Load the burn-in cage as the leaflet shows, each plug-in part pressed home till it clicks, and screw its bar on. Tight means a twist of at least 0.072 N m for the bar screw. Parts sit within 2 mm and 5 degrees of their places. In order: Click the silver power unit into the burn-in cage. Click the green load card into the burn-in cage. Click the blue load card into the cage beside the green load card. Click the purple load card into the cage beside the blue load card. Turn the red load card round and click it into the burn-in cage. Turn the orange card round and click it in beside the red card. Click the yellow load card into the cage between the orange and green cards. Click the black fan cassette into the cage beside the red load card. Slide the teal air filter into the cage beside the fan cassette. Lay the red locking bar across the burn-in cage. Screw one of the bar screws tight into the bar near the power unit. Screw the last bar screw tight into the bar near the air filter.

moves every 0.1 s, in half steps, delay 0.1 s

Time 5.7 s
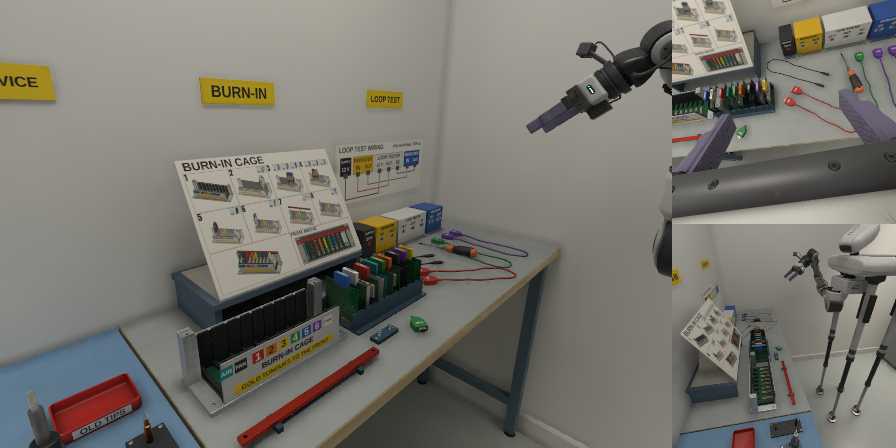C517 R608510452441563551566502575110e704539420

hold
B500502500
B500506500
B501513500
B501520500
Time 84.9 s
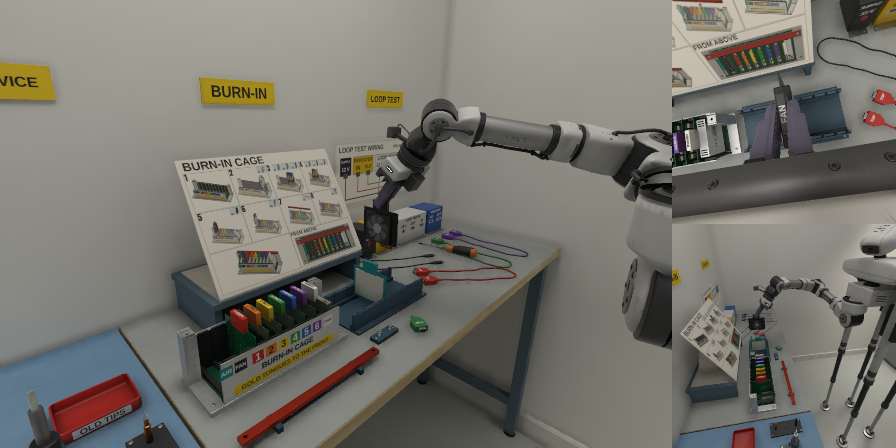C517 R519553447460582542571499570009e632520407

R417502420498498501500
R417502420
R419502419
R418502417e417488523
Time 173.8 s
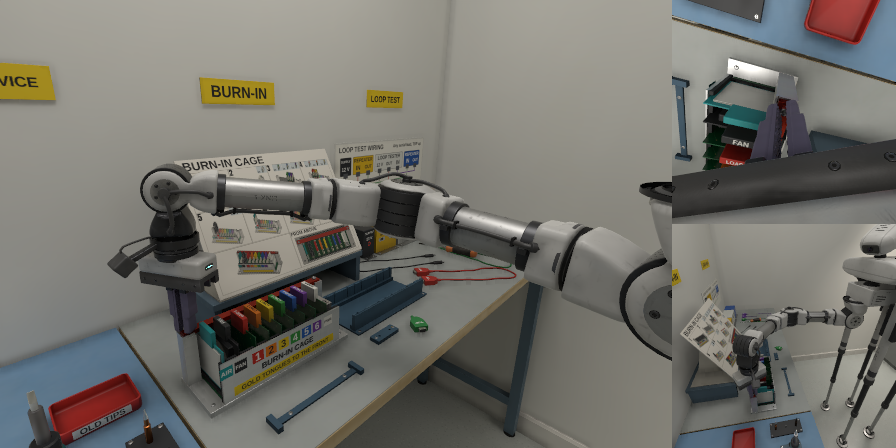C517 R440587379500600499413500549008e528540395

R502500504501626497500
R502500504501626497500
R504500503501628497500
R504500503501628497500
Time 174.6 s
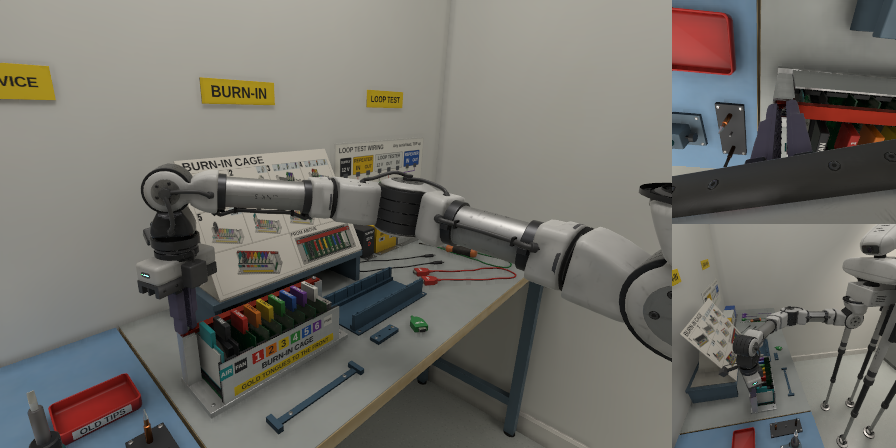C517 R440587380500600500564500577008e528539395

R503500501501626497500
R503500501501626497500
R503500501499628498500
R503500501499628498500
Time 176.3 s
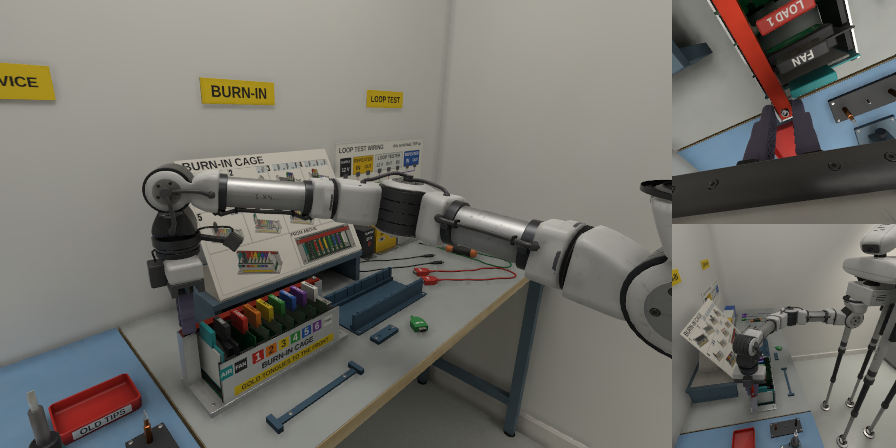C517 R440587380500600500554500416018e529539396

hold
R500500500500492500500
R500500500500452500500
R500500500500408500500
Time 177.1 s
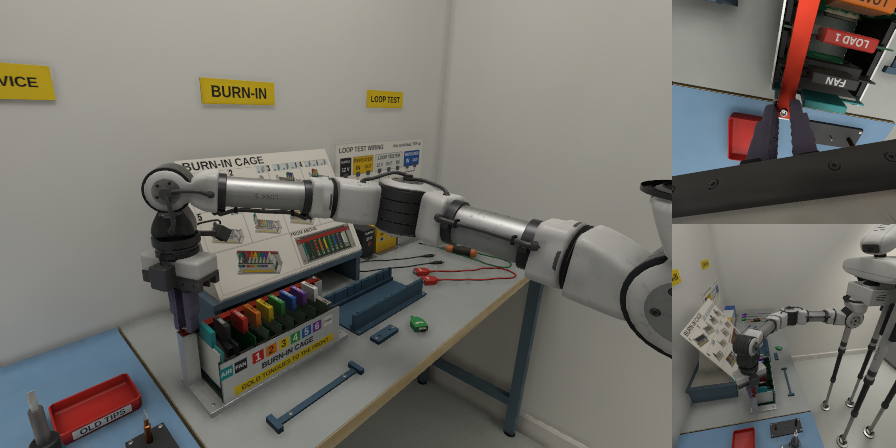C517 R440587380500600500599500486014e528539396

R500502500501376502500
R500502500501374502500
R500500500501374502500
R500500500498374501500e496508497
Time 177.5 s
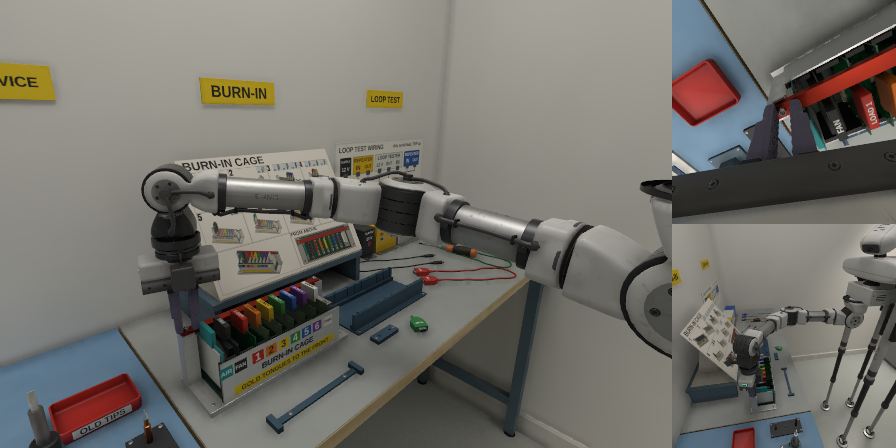C517 R440587380500600500567500575014e528539396

R499500498499374503500
R500500500499374503500
R500498500501376502500
R500500500501376502500
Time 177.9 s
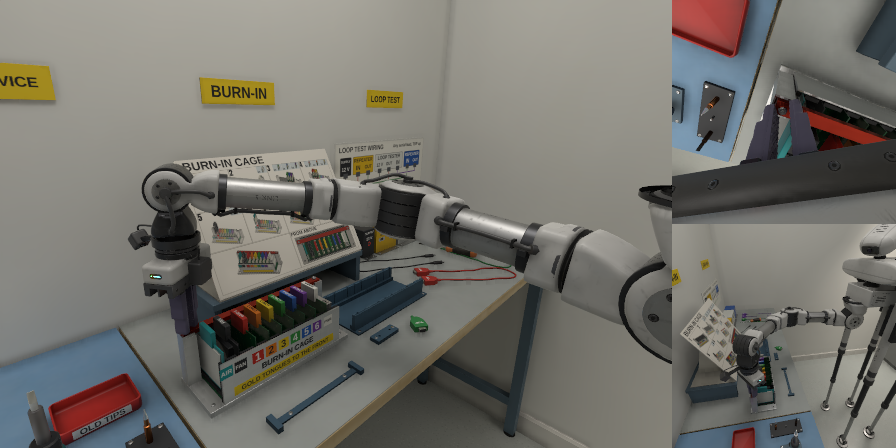C517 R440587380500600500496500600014e529539396

R500500500501374502500
R500502500500374500500
R500500500500374500500
R500500500498374501500
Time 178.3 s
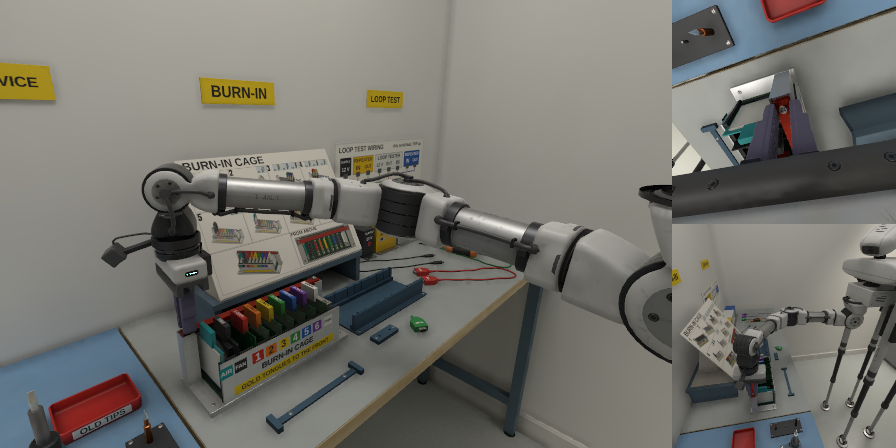C517 R440587380500600500421500561014e528539395

R500500500499374503500
R500500500499376503500
R500500500501376502500
R500500500500374500500
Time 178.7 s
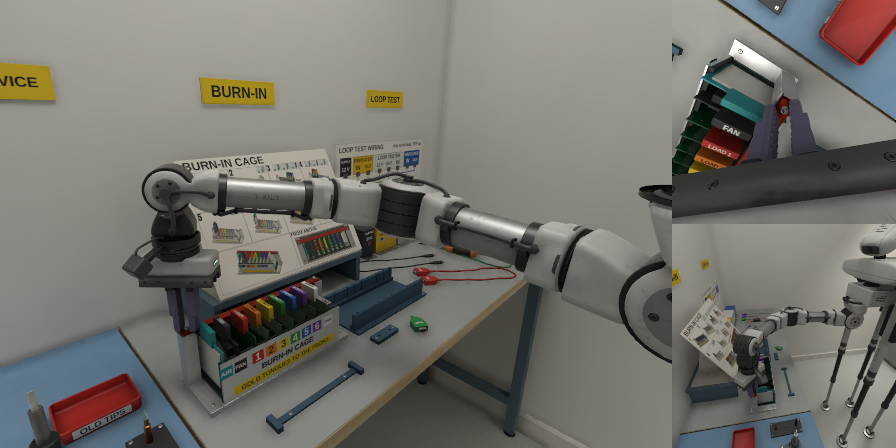C517 R440587380500600500402500478014e529539396

R500500500500374500500
R500500500499374503500
R500500500499376503500
R500500500501382502500
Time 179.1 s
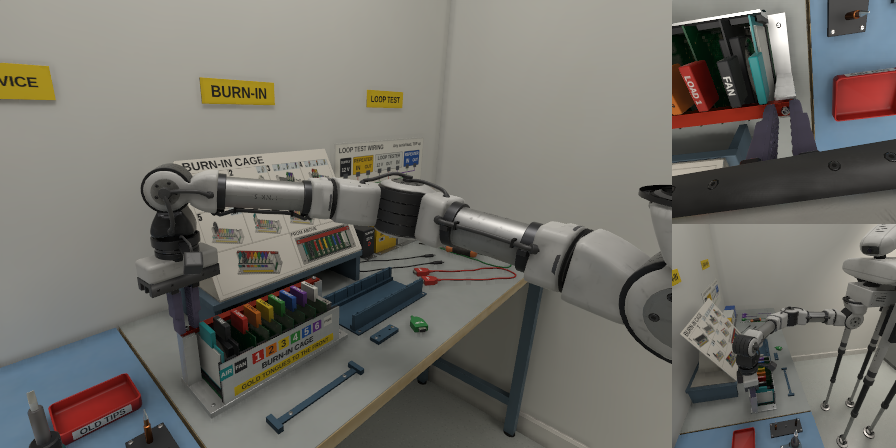C517 R440587380500600500464499407014e529539396

R500500500500424500500
R500500500500468500500
hold
hold
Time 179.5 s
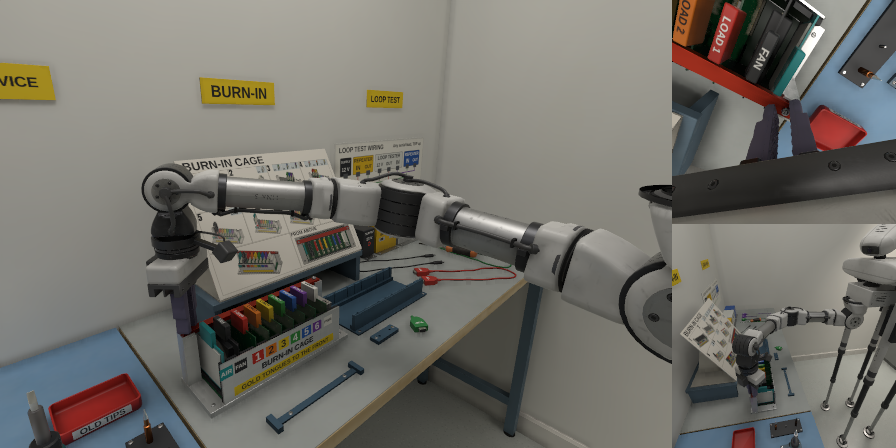C517 R440587380500600500498500400014e528539395

R500500500500500500486
hold
hold
hold
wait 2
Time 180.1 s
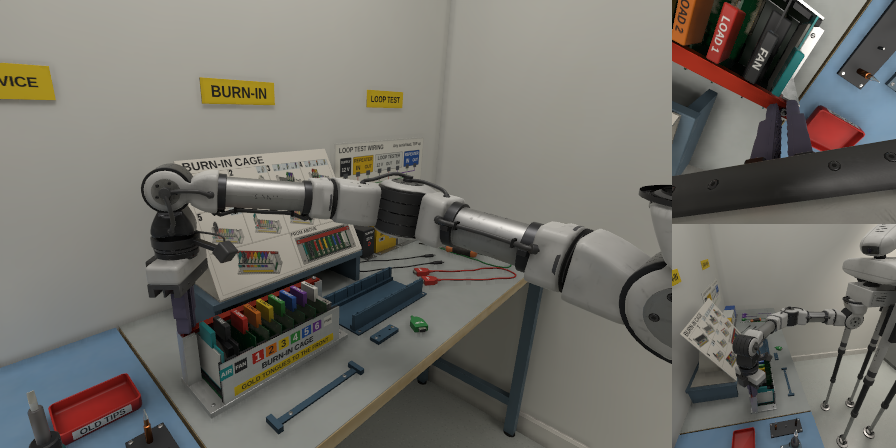C517 R440587380500600499498499400008e528539395

R501500502500510500500
R501500502502550499500
R501500502502594499500e501506502
R501500502501620497500
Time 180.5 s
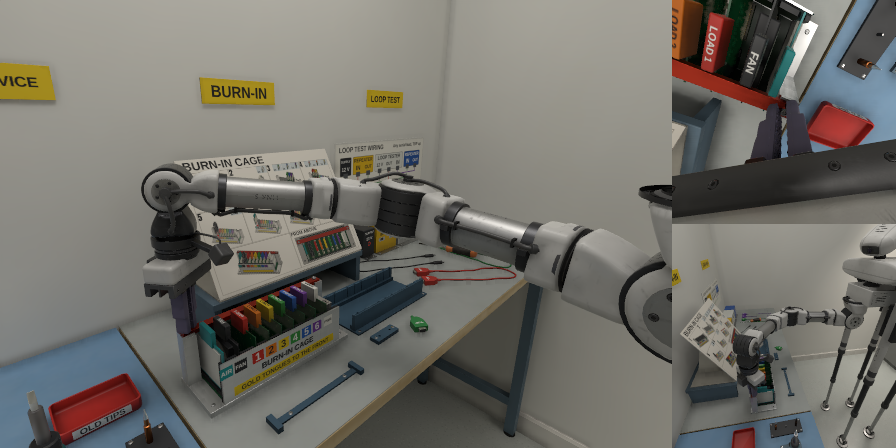C517 R440587380500600500457500410008e528540396

R499500503501626497500
R500500504501626497500
R500500504502626499500
R502500504502628499500
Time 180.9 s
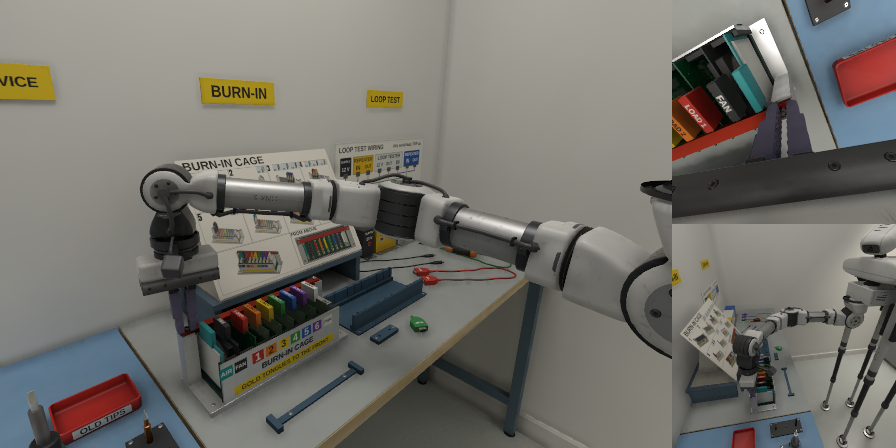C517 R440587379500600499403500475008e528540395

R502500504501628497500
R502500504501626497500
R503500505501626497500
R503500505501626497500
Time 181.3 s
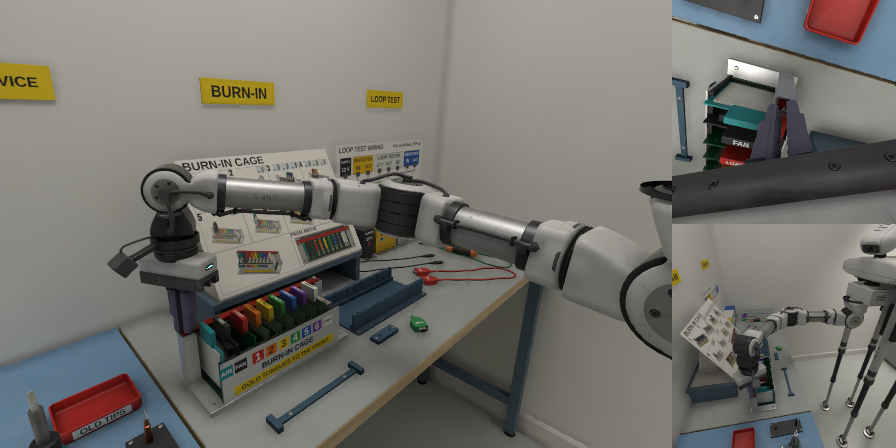C517 R440587379499600499419500558008e528539396

R505500504501628497500e501506502
R505500504500628496500
R504500503500626496500
R504500503500626496500
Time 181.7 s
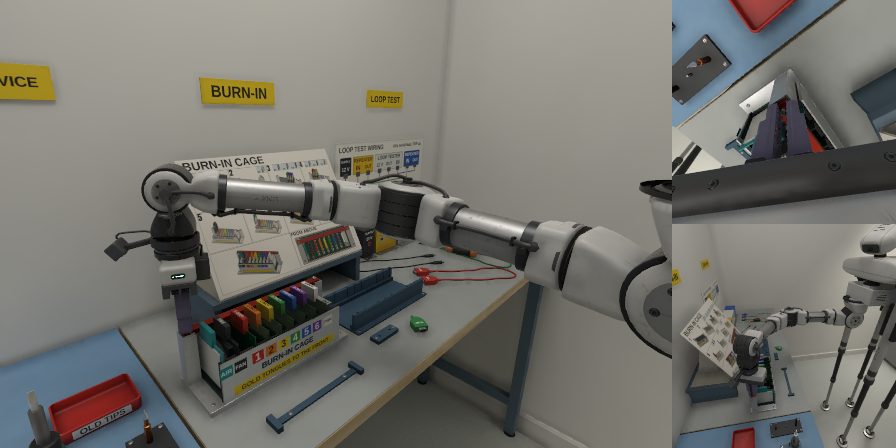C517 R439587380499600499482501598008e528540396

R504500503501626497500
R505500502500626496500
R505500502500626496500
R505500502500628496500
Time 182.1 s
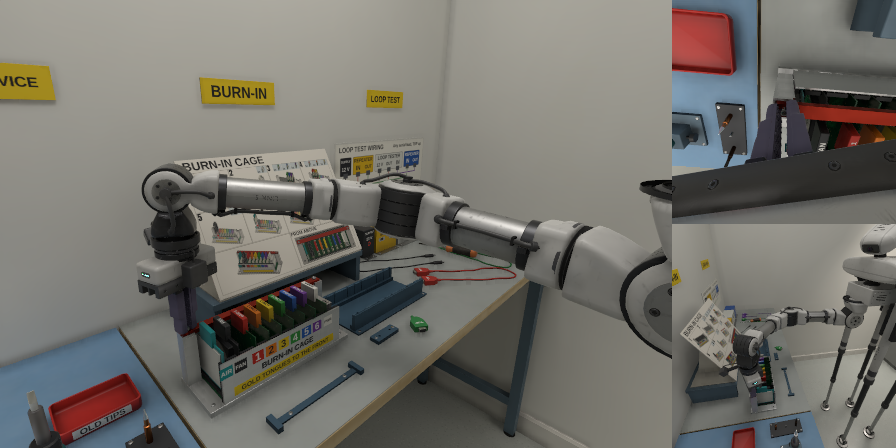C517 R440587380499600499564501577008e528539396

R505500502501628497500
R504500500500626496500
R503500501500626496500
R503500501500626496500e495504496
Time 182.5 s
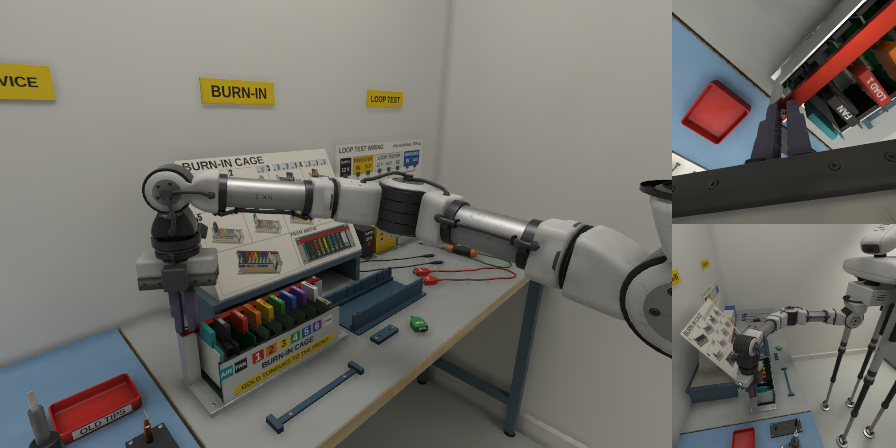C517 R440587380500600500599500488008e529539396

R503500501501626497500
R503500501499626498500
R503500501499618498500
R501500502499576498500
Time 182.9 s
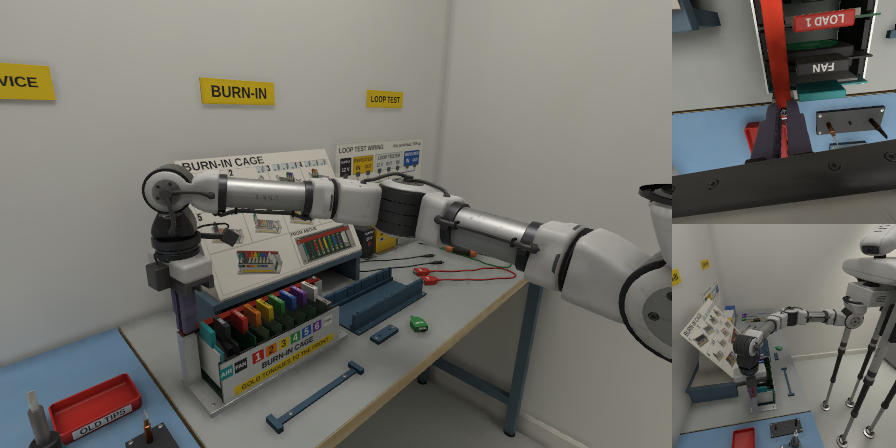C517 R440587380499600500565500424008e529539396

R501500502501532497500
hold
hold
R501500502500500500510
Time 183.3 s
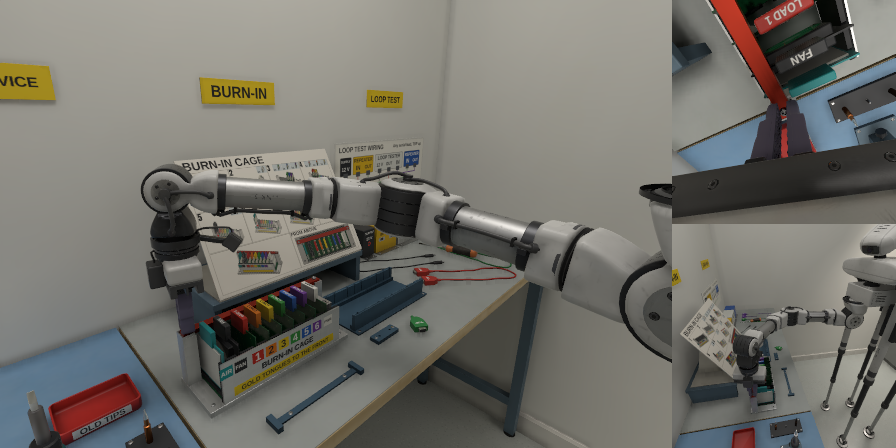C517 R440587380500600500553500415008e528539395

R501500502500500500506
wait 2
R501498502500498500500
hold
R499500498500492500500
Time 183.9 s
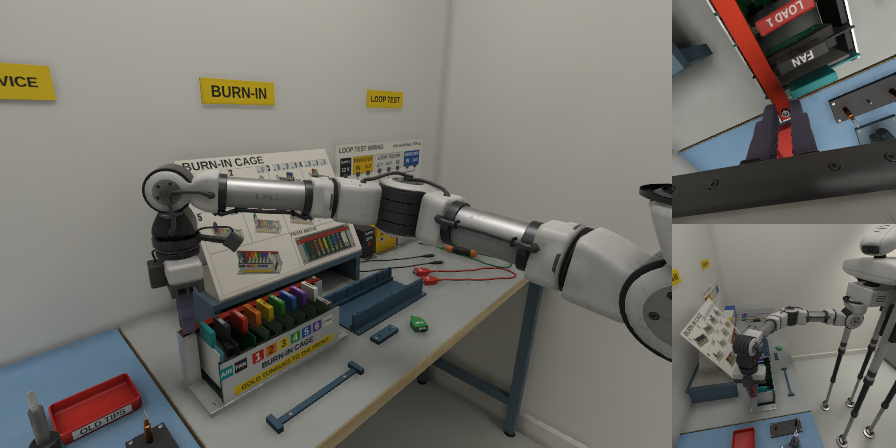C517 R440587380500600500553500415014e529539396

R499502498500452500500
R499502498500408500500
R500500500501382502500
R500500500499378503500
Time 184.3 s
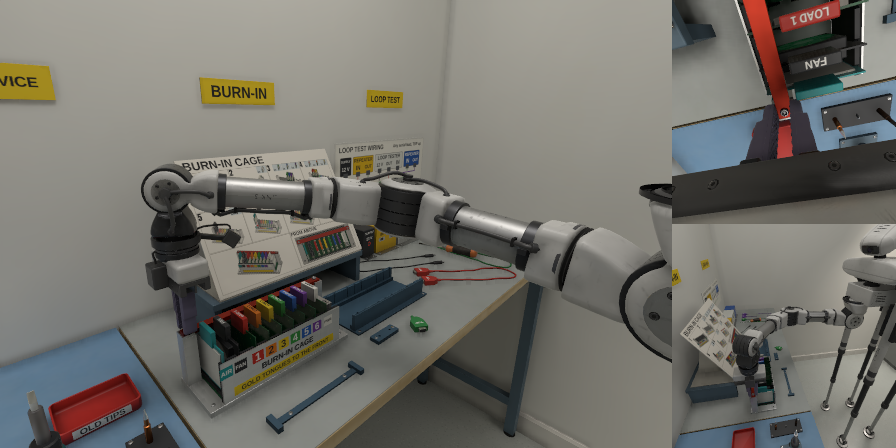C517 R440587380501600500583499444014e528539395

R500500500499378503500
R500500500501378502500
R500500500501378502500
R500500500501378502500
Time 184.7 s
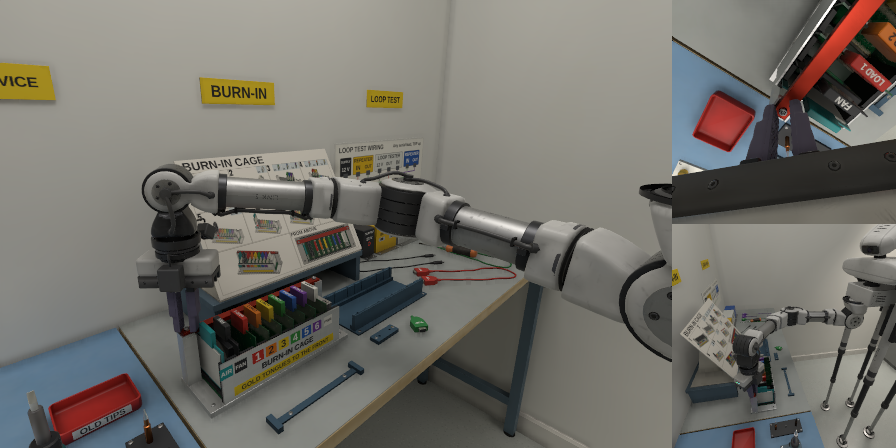C517 R440587380500600500597500526014e529539396

R500500500500376500500
R500500500500376500500
R500500500498378501500
R500500500499378503500e498508501
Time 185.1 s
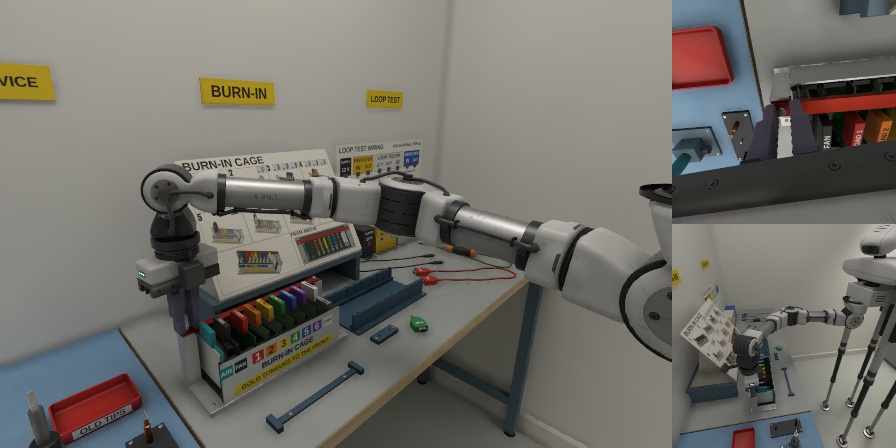C517 R440587380501600500533500594014e528539395

R500500500499378503500
R500500500501378502500
R500500500501378502500
R500500500501376502500
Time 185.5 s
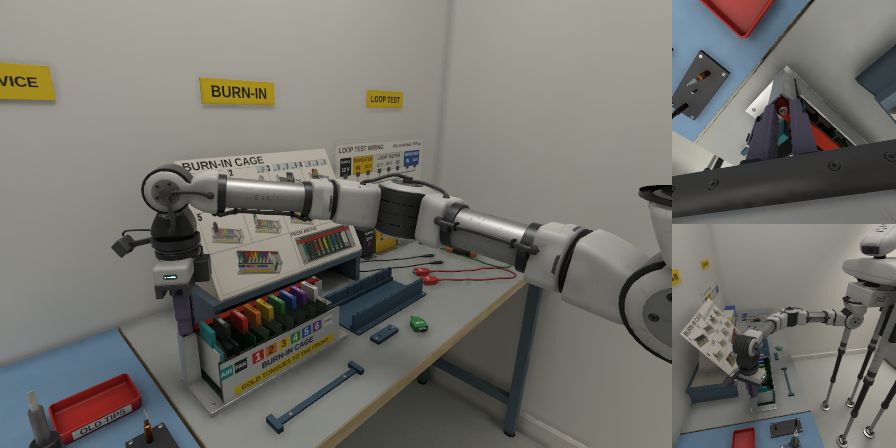C517 R440587380500600500461500592014e528540395

R500500500498376501500
R500500500498378501500
R500500500500378500500
R502500499501378502500
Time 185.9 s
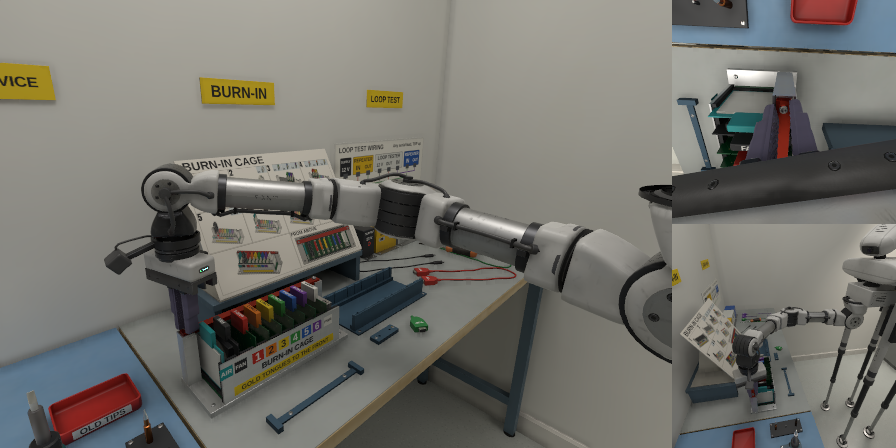C517 R440587380500600500405500530014e528539395

R500500500499378503500
R500500500499378503500
R500500500500376500500
R500500500501384502500
